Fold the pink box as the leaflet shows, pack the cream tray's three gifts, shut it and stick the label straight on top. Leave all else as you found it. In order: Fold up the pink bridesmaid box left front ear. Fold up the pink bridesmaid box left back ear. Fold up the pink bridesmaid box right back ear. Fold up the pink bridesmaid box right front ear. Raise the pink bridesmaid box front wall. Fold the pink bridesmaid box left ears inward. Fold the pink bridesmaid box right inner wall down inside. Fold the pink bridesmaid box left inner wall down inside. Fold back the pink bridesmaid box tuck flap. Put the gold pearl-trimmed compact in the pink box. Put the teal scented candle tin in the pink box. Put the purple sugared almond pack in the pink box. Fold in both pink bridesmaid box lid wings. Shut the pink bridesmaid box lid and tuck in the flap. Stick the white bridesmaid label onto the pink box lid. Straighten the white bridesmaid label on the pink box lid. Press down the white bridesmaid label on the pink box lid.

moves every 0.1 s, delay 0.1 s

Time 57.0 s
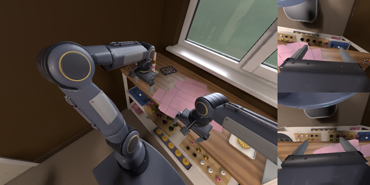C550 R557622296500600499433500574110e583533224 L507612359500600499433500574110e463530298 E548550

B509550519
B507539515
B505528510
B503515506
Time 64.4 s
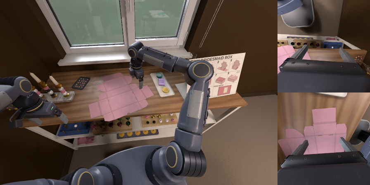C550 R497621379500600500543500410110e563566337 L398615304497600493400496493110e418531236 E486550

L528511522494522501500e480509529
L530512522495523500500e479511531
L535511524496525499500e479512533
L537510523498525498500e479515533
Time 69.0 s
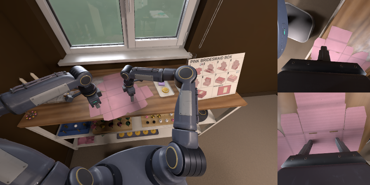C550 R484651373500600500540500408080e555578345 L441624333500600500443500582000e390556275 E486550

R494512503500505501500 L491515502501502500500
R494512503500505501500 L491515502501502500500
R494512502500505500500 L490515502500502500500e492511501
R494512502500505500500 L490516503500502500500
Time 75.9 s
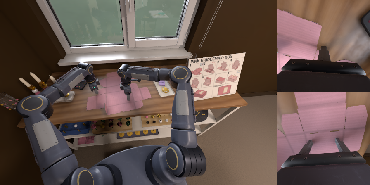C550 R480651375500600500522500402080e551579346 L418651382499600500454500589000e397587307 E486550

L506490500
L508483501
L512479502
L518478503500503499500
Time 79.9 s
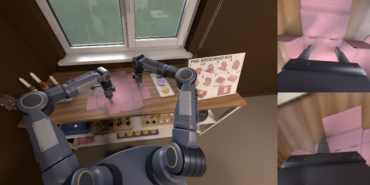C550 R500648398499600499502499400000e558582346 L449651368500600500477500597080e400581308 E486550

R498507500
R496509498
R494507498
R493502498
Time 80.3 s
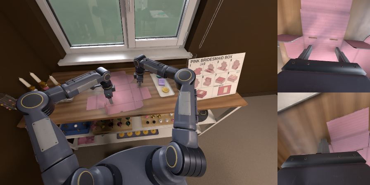C550 R503651402500600500499500400000e558584347 L449651368500600500477500597080e400581308 E486550

R491501498
R492501498
R494501498
R497500498
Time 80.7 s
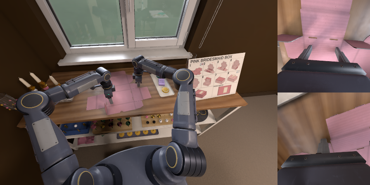C550 R500652401500600501499501400000e556584347 L449651368500600500477500597080e400581308 E486550

R498495499
R497489499
R495483498
R492479497
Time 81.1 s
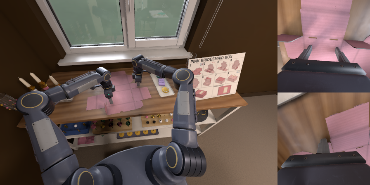C550 R500651401500600501499501400000e555583347 L449651368500600500477500597080e400581308 E486550

R486477496500498500500
R479479495499495500500
R471485493499492501500
R464492492500491501500e476504503
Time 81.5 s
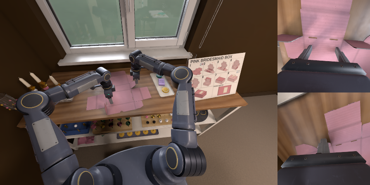C550 R496642400501600501501501400000e551580346 L449651368500600500477500597080e400581308 E486550

R462502491500491500500
R465509492500491500500
R472517494500491500500
R480522496501492500500
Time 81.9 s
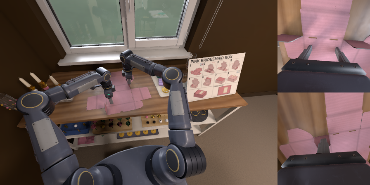C550 R480641397500600500515500401000e540582347 L449651368500600500477500597080e401581308 E486550

R489521497501495501500
R495515498500498501500
R500508500
R500503500
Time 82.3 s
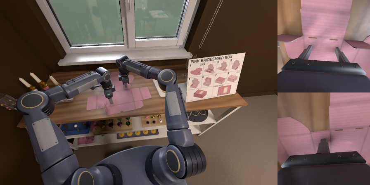C550 R475649396500600500523500403000e537586348 L449651368500600500477500597080e401581308 E486550

hold
hold
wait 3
R505495491
R511489481
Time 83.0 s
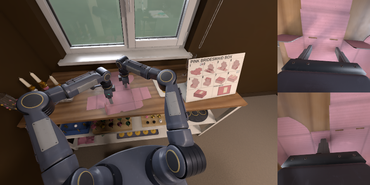C550 R475650396499600500523500403000e537586348 L449651368500600500477500597080e401581308 E486550

R522490473500503500500e535483495
R531497469500506500500e543484493
R535502469500507500500e544484490
R535502469500507500500e541484488
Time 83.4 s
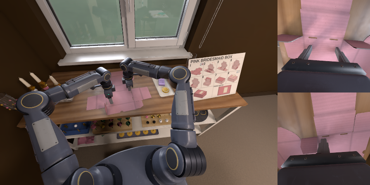C550 R484647384500600501518501402000e550580346 L449651368500600500477500597080e401581308 E486550

R535501469499507500500e538485486
R535502469499507500500e536484483
R534503469499506500500e534484481
R535502469500506500500e533484478
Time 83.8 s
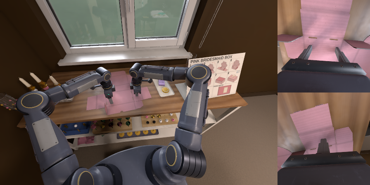C550 R499648371499600501508501400000e566573340 L449651368500600500477500597080e400581308 E486550

R534502469500507500500e531484476
R532503471499507500500e527485476
R519506481e515493487
R505510492e503502500
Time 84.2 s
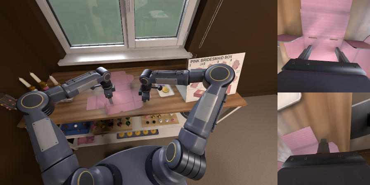C550 R513649359499600500498500400000e579566330 L449651368500600500477500597080e400581308 E486550

R496508498500500499500e497504505
R493503498
R492501498
R492501498
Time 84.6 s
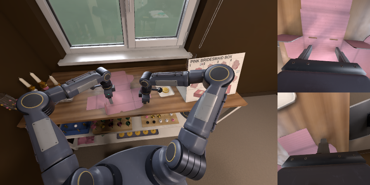C550 R511652358500600500498500400000e579566330 L449651368500600500477500597080e400581308 E486550

R494501499
R496500500
R497495500
R497490500
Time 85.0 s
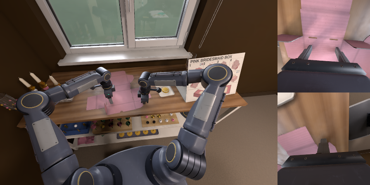C550 R510652358501600500498500400000e578566331 L449651368500600500477500597080e400581308 E486550

R495483499
R491479498
R485478497500497501500
R478479496500494501500
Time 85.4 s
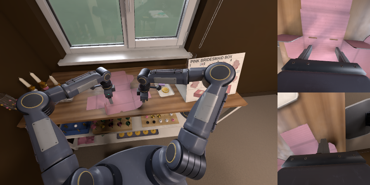C550 R509645357501600500499500400000e577563329 L449651368500600500477500597080e400581308 E486550

R470484494500492501500
R464492493500492501500e478506514
R462503492500491501500e474511518
R464510493500491501500e473513518
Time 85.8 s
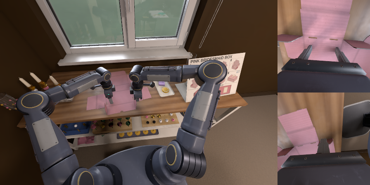C550 R497639355500600500510500400000e571562332 L449651368500600500477500597080e400581308 E486550

R471517494500491500500e476514517
R479522496500492500500
R488521497500495500500
R495516498
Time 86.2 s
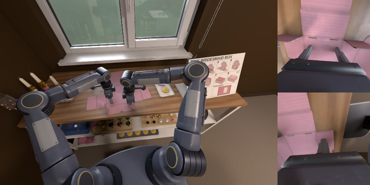C550 R486646353500600500521500402000e561568339 L449651368500600500477500597080e401581308 E486550

R499508499
hold
hold
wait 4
R504496482500499500500
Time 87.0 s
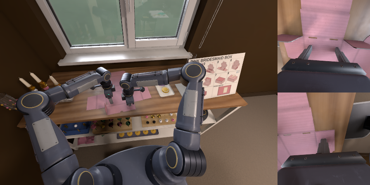C550 R485650352500600500522500403000e559570340 L449651368500600500477500597080e400582308 E486550

R508491465501499500520
R511491462504500501500e512482486
R511495468506500502540
R512499472507500502500
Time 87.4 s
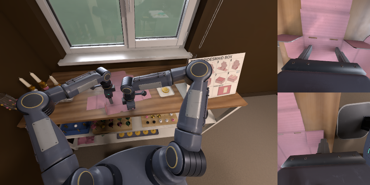C550 R487647342499600503523503403000e562565337 L449651368500600500477500597080e401581308 E486550

R512500476507500502500
R513500489507500501500
R513500503506500501500
R514501510505500501500
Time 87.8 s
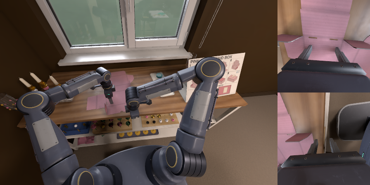C550 R492647333497599512523512403040e566558330 L449651368500600500477500597080e400582308 E486550

R514501510505500501500
R508500511504500501500
R501499511
R497492513504500501500e503500498
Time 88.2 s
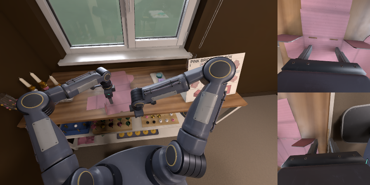C550 R498647337495598520523521405040e570556327 L449651368500600500477500597080e400582308 E486550

R496484513507500502500e503494493
R495480519509500502500e503492491
R494480525510500502500
R493485529508500502500
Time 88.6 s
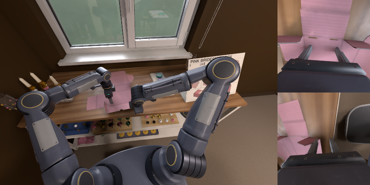C550 R496642343493596528522529407039e571554324 L449651368500600500477500597080e400582308 E486550

R493490529506500502500
R493492530
R492492530
R492495528e495510512
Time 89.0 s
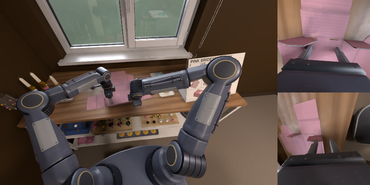C550 R494637353491593536521537410040e571554324 L449651368500600500477500597080e400581308 E486550

R489498524e492512515
R477501511495500499500e480514520
R466503497489500497484e468516524
R470507488485500497500e470518522
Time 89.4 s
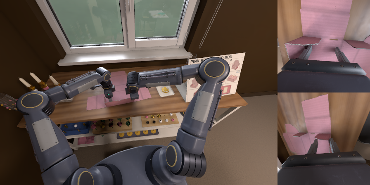C550 R488636364492594533521534409040e566559330 L449651368500600500477500597080e400581308 E486550

R484511487483500496474 L501513499
R496511490482500496500
R500508494483500497500
R501505497488500498500
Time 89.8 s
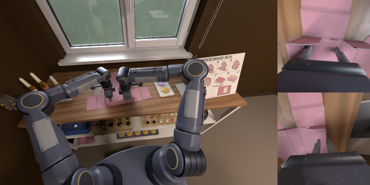C550 R480639359498599510523511403014e557566338 L449651368500600500477500597080e401581308 E486550

hold
hold
R500500499501500500486
hold
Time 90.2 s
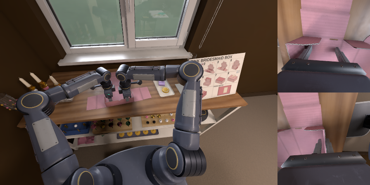C550 R481641358500600499523500403014e556569340 L449651368500600500477500597080e401581308 E486550

hold
hold
hold
hold
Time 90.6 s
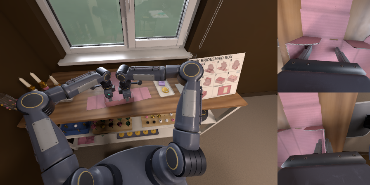C550 R481641358500600500523500403005e556569340 L449651368500600500477500597080e401581308 E486550

hold
R501504500
R501508500
R501509500
hold
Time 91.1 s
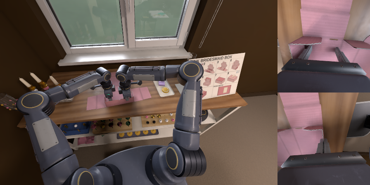C550 R480641358500600501523501403001e556569340 L449651368500600500477500597080e401582309 E486550

hold
R501509500499500500505 L500500501
L499488505e501499500
L493485522e508504507
L487489540e518511516
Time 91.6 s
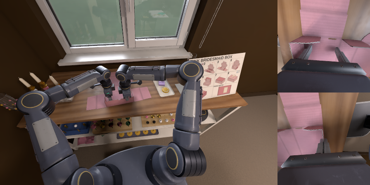C550 R480641358500600500523500403002e556568340 L449648370500600500477500597080e401581308 E486550

L484496549e526515521
L482497547e529516521
L476497526e512509509
L471499504e491503496
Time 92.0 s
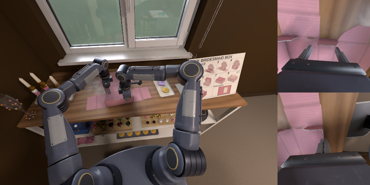C550 R480640358500600500523500403002e556568340 L442647388500600499477501597080e410587316 E486550

L479499490501499500500
L494498487
L503490487
L504482487
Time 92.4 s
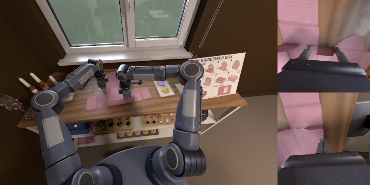C550 R481640358500600500524500403002e556568340 L435646385500600500476500597081e406586313 E486550

L505476481497500499500
L507475475494500499500
L509481469494501499500
L509488466496501499500
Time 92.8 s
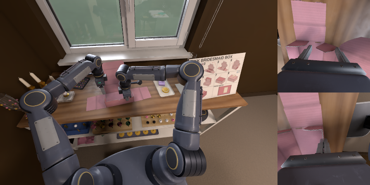C550 R481640358500600500524500403002e556568340 L437638379501600497476503597081e404580309 E486550

L507498467497500499500e485494486
L507504471e486498488
L505507478
L503509485500500500500
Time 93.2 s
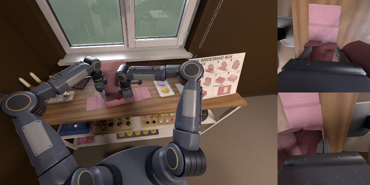C550 R481640358499600500524500403002e556568340 L440635365501600495477506597080e398575303 E486550

L502510491503500501500
L501511494504500501500
L501511494
L501511496
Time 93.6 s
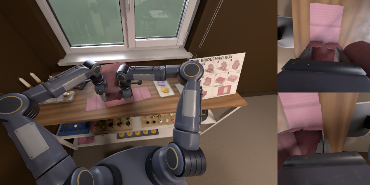C550 R480641358499600500524500403002e556569340 L441635363500600501477499597079e395573299 E486550

hold
hold
R500500500500500500500
hold
hold
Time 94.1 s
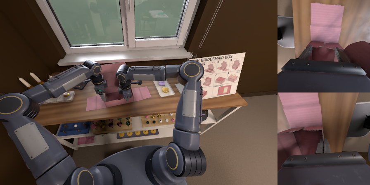C550 R481640358499600501525501403002e556568340 L441635363500600500477500597079e395573299 E486550

hold
R500499499500500500500
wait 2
L500511498500500500500
R500500500500500500512
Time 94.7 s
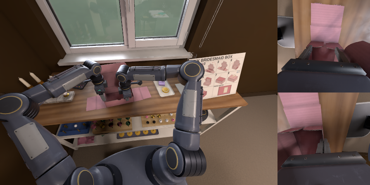C550 R481640357499600501525501403002e556568339 L441635363500600500477500597079e395573299 E486550

hold
hold
hold
hold
hold
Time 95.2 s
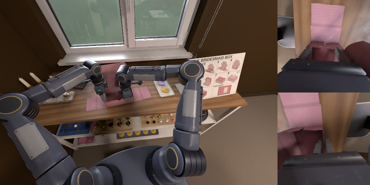C550 R481640358499600501525501403014e556568339 L441635362500600500477500597080e395573299 E486550

R501496499499501500510 L500511499
R503481499
R509470502500500499515
R523478511500501499500
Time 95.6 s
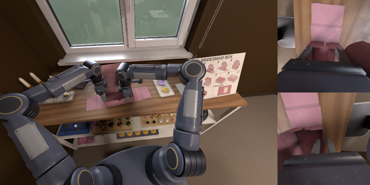C550 R481636357499600500524500403031e557567338 L441635362500600499477501597080e395573299 E486550

R537492521500503500514e527499493
R544501527500505500500e531503493
R542503527500505500500e527504493
R541507529500504500500e523506495
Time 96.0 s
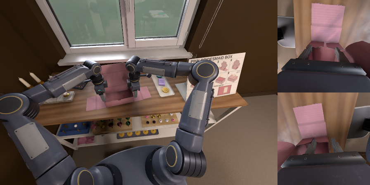C550 R494632365500600500521500402052e566564335 L441635362500600499477501597080e395573299 E486550

R539511530500503500500e520509498
R537514530500503500500e516510500
R537514531500503500500e514512501
R537514531500503499500e513513502
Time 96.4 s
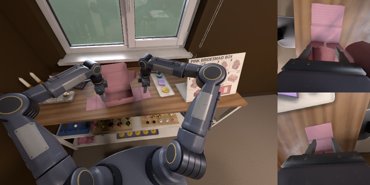C550 R513637379499600500515500401052e575567333 L441635362500600499477501597080e395573299 E486550

R534516528e510514503
R527524522501502500500e508516505
R517530514
R506526506
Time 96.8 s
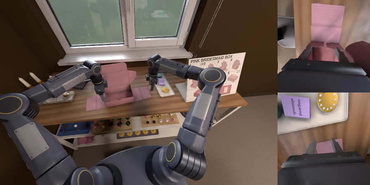C550 R525645390499600500512500401052e579573335 L441635362500600499477501597080e395573299 E486550

R499517500
R494507498
R493501498
R490501497
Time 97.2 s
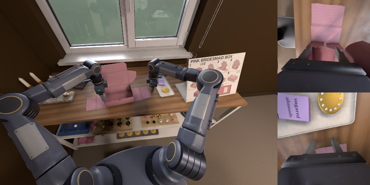C550 R526651391500600500512500401052e580577336 L441635362500600499477501597080e395573299 E486550

R491501497
R493501497
R496500498
R497495499499501503500
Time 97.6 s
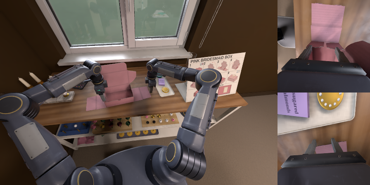C550 R523651390500600500512500401052e578577337 L441635362500600499477501597080e395573299 E486550

R497489499498501507500
R496483499497500513500
R492480497496499517500
R485479496496498518500e516511496
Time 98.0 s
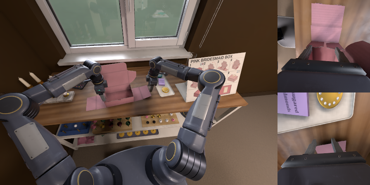C550 R523648390491600497512498401052e581577335 L441635362500600499477501597080e395573299 E486550

R480482495497496516500
R477492494500493510500
R476504494502492504500
R478515494
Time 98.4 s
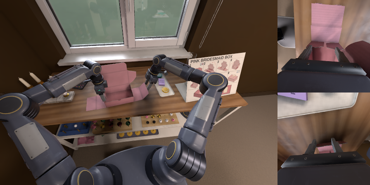C550 R515642388470595492520498402052e585581335 L441635362500600499477501597080e395573299 E486550

R483520495500500500500
R489515496499503500500
R493513497499505500500
R499497498499510500500
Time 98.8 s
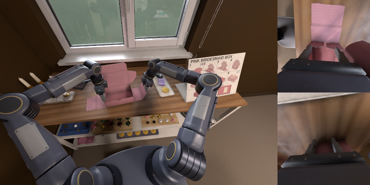C550 R509648387470595491521498402052e582583338 L441635362500600499477501597080e395573299 E486550

R501488498498514499500
R500485497498517499500
R497484496499518500500e503486492
R496485495500519500500e503485491
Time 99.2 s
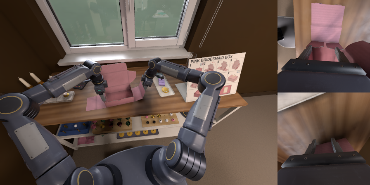C550 R508645386469595495503495400052e583579335 L441635362500600499477501597080e395573299 E486550

R495486494500519500500
R494486493500519500500
R493487493500519500500
R491489492501519500500
